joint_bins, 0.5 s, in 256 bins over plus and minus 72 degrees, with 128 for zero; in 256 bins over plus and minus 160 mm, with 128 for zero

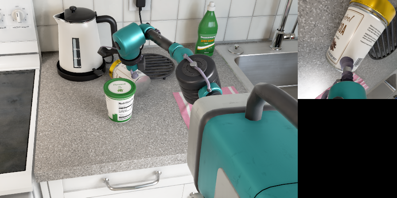R joints -61 137 60 21 -84 73 -51, 567 -535 71, 11 -39 -92, 47 -79 39, 0. Torso joints 436. Camera 40 244 685, 41 -69 -60, -84 -54 5

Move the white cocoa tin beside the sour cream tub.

146 112 121 165 119 132 147 0 128
